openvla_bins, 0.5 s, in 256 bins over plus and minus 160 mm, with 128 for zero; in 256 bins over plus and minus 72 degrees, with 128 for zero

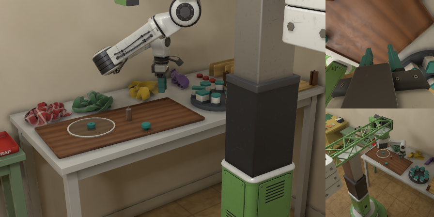R -1 -93 2106, 3 93 37, 19 -37 91, 38. Base. Camera 810, -3 -93 -37

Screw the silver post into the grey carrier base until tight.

44 147 86 128 119 124 103 128 128 128
